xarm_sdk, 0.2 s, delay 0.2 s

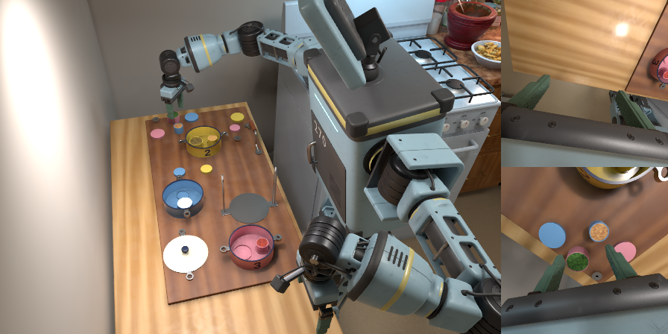R 470 -568 88, 0 1 -100, 56 83 1, 68. L 277 420 266, -1 0 -100, 0 -100 0, 110. Base. Camera 514 839 1097, -17 -70 -69, -97 23 0
right.set_servo_cartesian([469.8, -567.9, 88.0, 179.6, 0.0, 145.8])
right.set_gripper_position(526)
left.set_servo_cartesian([277.1, 420.2, 265.5, -179.8, 0.5, -0.2])
left.set_gripper_position(850)
base.move(0.0, 0.0, 0.0)

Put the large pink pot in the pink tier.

right.set_servo_cartesian([484.6, -609.5, 79.7, 179.8, 0.6, 139.1])
left.set_servo_cartesian([277.4, 420.4, 265.8, -179.8, 0.5, -0.2])
base.move(-0.2, 0.1, 0.0)
